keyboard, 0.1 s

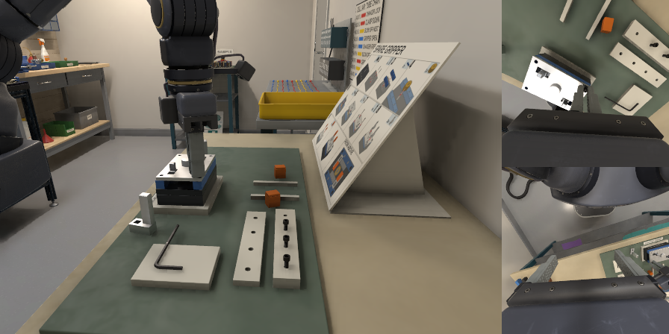R -372 -54 212, 0 100 0, 31 0 95, 110. L -88 181 474, 0 100 0, 36 0 -93, 7. Base. Camera 266, 0 36 93, 100 1 0

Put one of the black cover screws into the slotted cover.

L> e6 z10
